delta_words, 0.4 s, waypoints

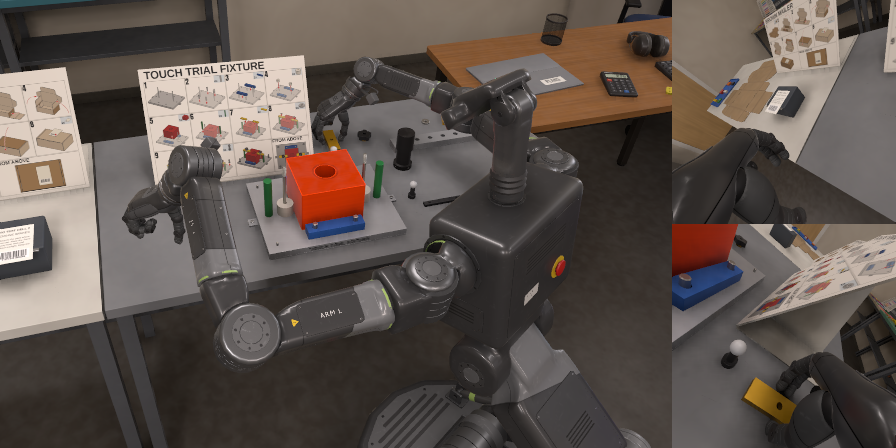R 25 1067 1557, 0 100 0, -97 0 -24, 38, tips 16 20 125, 24 73 125, 6 72 125, -10 40 66, -21 40 59. L -309 871 932, 0 100 0, 96 0 -27, 61, tips 15 -9 125, 24 -85 125, 6 -84 126, -10 -41 66, -22 -40 59. Base. Camera 1084, 2 67 74, 100 -4 0

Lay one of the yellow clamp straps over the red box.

R left 1 down 2 close 25t499508500i500492500m500492500r500500500l500500500 L right 0 close 1t500501500m500501500r500500500l500500500 B500500500
